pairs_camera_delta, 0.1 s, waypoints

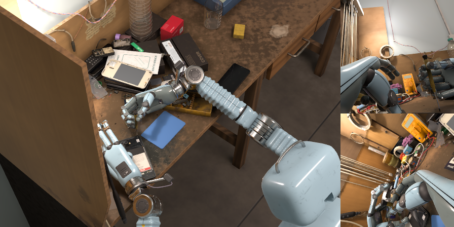R -108 15 1615, -14 67 -73, -94 14 30, 4, tips 17 77 127, 24 94 124, 7 100 128, -11 108 123, -28 111 106. L -165 84 1608, -11 -26 96, 60 75 27, 108, tips 15 -30 126, 25 -155 128, 6 -155 127, -9 -63 72, -21 -61 62. Camera 2145, 0 -61 -79

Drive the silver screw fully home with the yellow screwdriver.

R: position x=+0 y=+2 z=+2 rotation rx=+0.4 ry=+0.1 rz=+0.5 grip=-4 thumb thumb_x=+2 thumb_y=+6 thumb_z=-2 index index_x=-1 index_y=-8 index_z=-3 middle middle_x=+1 middle_y=+0 middle_z=+0 ring ring_x=+0 ring_y=-1 ring_z=+0 little little_x=+0 little_y=-1 little_z=+0 | L: position x=-1 y=+1 z=+1 rotation rx=+0.3 ry=-0.3 rz=+0.1 thumb thumb_x=-1 thumb_y=+2 thumb_z=+0 ring ring_x=+0 ring_y=+0 ring_z=+0 little little_x=+1 little_y=+0 little_z=+0
